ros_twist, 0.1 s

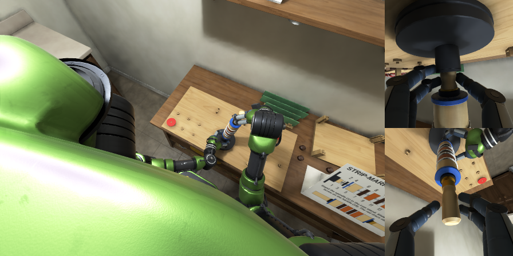R 462 -7 365, 27 45 -85, -85 53 2, 30, tips 0 -24 145, 12 25 147, -12 22 146. L 461 3 83, 80 -37 -47, 49 85 17, 25, tips 0 19 144, 12 -28 146, -12 -17 146. Base. Camera 83 29 931, 35 20 -91, 50 -87 0

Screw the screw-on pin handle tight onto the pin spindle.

right_twist: {linear: {x: 0.007, y: 0.005, z: -0.002}, angular: {x: 0.01, y: 0.01, z: 2.11}}
right_gripper: {position: 0.031}
right_thumb: {thumb_x: 0.000, thumb_y: 0.022, thumb_z: 0.002}
right_index: {index_x: 0.000, index_y: -0.046, index_z: -0.005}
right_middle: {middle_x: 0.000, middle_y: -0.026, middle_z: 0.000}
left_twist: {linear: {x: 0.000, y: 0.000, z: 0.000}, angular: {x: 0.00, y: 0.00, z: 0.00}}
left_gripper: {position: 0.010}
left_thumb: {thumb_x: 0.000, thumb_y: 0.000, thumb_z: 0.000}
left_index: {index_x: 0.000, index_y: 0.000, index_z: 0.000}
left_middle: {middle_x: 0.000, middle_y: 0.000, middle_z: 0.000}
cmd_vel: {linear: {x: 0.000, y: 0.000}, angular: {z: 0.00}}
